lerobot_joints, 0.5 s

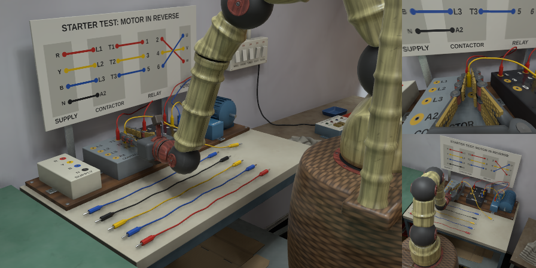R joints -16 23 80 60 -155 71 -7, 744 90 93, 99 -14 -7, -14 -99 -1, 11. Torso joints 304. Base. Camera -239 847 561, 63 -69 -35, -74 -67 -1
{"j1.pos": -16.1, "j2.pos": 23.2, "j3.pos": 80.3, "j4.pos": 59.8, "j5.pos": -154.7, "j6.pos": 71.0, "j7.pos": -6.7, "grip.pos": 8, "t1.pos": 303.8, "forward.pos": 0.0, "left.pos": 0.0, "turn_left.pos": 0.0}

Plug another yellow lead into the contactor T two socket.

{"j1.pos": -16.1, "j2.pos": 22.6, "j3.pos": 81.0, "j4.pos": 59.6, "j5.pos": -154.8, "j6.pos": 70.3, "j7.pos": -6.6, "grip.pos": 19, "t1.pos": 303.8, "forward.pos": 0.0, "left.pos": 0.0, "turn_left.pos": 0.0}
